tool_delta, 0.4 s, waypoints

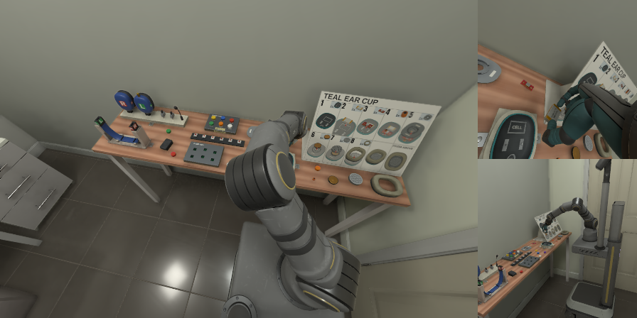R 219 576 471, -1 100 0, 69 1 73, 18, tips 14 18 90, 14 60 92, 5 37 54. Base. Camera 1476, 0 83 55, 100 0 0

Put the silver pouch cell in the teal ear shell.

R505492550499500562486t500501500i500496498m500500500 B500500500
